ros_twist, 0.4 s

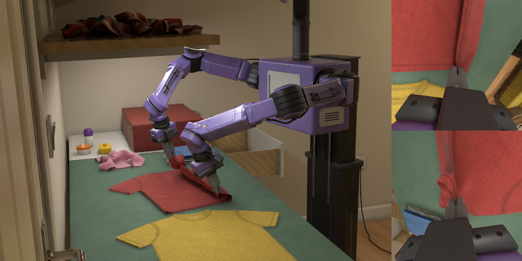R 489 -234 881, -26 -5 -96, 95 17 -26, 5. L 457 76 830, -36 1 -93, -93 4 36, 2. Base. Camera 1212 1486 1398, -43 -88 -22, -90 44 -4

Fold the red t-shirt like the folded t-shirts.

right_twist: {linear: {x: 0.062, y: -0.001, z: -0.107}, angular: {x: -0.04, y: 0.11, z: 0.33}}
right_gripper: {position: 0.007}
left_twist: {linear: {x: 0.026, y: -0.001, z: -0.037}, angular: {x: 0.01, y: 0.14, z: 0.00}}
left_gripper: {position: 0.000}
cmd_vel: {linear: {x: 0.000, y: 0.000}, angular: {z: 0.000}}
